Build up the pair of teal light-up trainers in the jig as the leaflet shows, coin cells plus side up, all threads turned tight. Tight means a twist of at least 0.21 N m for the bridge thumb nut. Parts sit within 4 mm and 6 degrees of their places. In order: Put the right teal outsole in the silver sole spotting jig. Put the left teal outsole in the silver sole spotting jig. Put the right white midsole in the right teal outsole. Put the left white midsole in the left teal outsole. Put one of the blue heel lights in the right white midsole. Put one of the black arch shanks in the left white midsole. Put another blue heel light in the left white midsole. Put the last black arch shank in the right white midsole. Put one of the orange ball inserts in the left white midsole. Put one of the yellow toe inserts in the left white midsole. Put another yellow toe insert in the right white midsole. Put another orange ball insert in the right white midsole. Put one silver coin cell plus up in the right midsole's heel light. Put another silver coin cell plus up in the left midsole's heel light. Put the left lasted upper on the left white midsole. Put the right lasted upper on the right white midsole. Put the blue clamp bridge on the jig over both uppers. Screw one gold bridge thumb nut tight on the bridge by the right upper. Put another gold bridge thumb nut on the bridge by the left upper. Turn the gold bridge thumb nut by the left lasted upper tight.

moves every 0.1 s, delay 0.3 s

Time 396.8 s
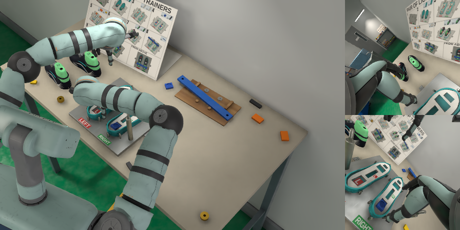C550 R452758477499600499561501579047t513498604i513578607m505537563e501703415 L441743524500600500571500429052t513493605i518428606m503429606e394700466

R514490463500466500500i500503498 Lt500497500i500504500
R513491463500466500500t500505500i500504499 Lt500498499i500504499m500503499
R513494462499467499500t500514501i500495501m500500498 Lt501490498i500509498m500505499
R512503462499467499500t499500500i500504498m500500499 Lt500498500i500502500m500501500
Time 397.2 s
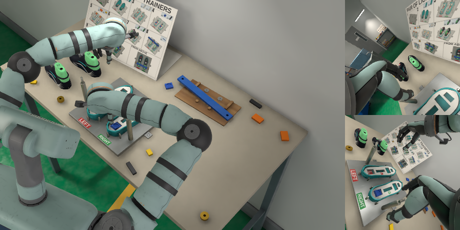C550 R457750463499600500518500598045t513500604i513577607m505537563e522709402 L441743523500600500571500429034t513484605i518437606m504438606e394700466

R512515465499467500500i500504498m500500501 Lt500501500i500498500m500499500
R510534473499475501500i500506498m500500501
R506549482499484500500i500504498e515545483
R502553491499491500500i500504498
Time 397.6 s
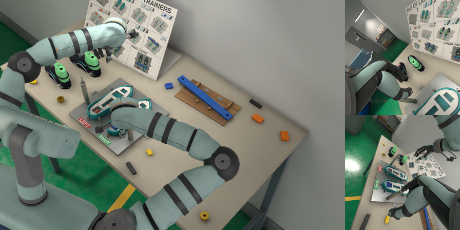C550 R463750446501600501468499595038t513506605i513576607m505537561e536720387 L441743523500600500571500429024t513479604i518443605m504441605e394700466

R499548497i500504498
R498536498t501509500i500499500m500500499
R498523498t501520500i500487501m500500497
R499510499t502529498i501477500
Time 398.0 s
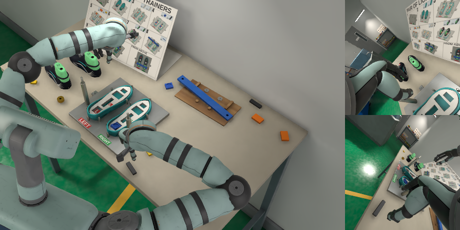C550 R466771440500600500448500585044t512500604i513577607m505537562e540738381 L441743523500600500571500429030t513482604i518439605m503439605e394700466

Rt500492500i500509498m500500501
R499499500i499516497
Rt499499500i499502498
Rt499505499i499497498
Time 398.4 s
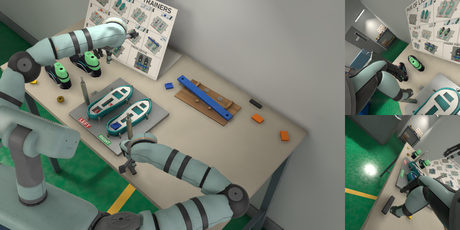C550 R465780440500600500448500585014t514521604i514558608m505537560e540742381 L441743523500600500571500429030t513482604i518439605m503439605e394700466

R499498499t500502499i500500498
Rt500490499i500511498
R498498499t500487500i500513499 L498499499
hold
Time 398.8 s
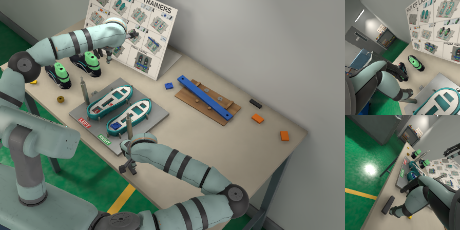C550 R465780440500600500448500585024t512514605i513564607m505537562e540742381 L441743523500600500571500429030t513482604i518439605m503439605e394700466

hold
L498498499
hold
R500503500
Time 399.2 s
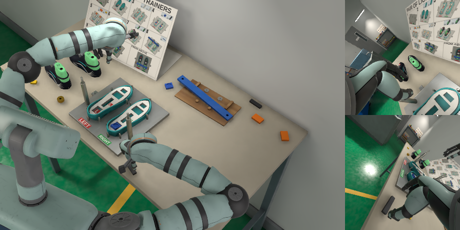C550 R465780440500600500448500585044t512501605i512578606m505537562e540742381 L441743523500600500571500429030t513482604i518439605m503439605e394700466

R501511500
R502517500500499500500
R502520500
R500519499
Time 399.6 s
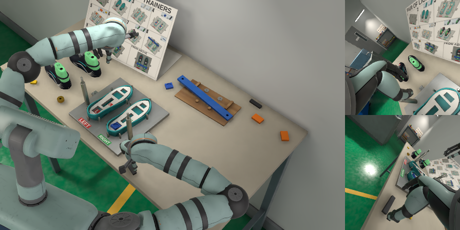C550 R466783440500600500448500586045t513500605i512579605m505537562e540744381 L441743523500600500571500429030t513482604i518439605m503439605e394700466

R499516499
R499510499
R499503499
hold
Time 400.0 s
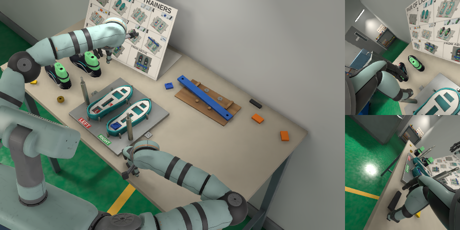C550 R466791440500600500447500585045t513500605i512579605m505537562e540751379 L441743523500600500571500429030t513482604i518439605m503439605e394700466

hold
Rt500504500i500496500 L501504490500506500500t500496500i500504500m500505500
L503510480500513500500
Ri500496500 L505515470500520500500i500504500e478490503
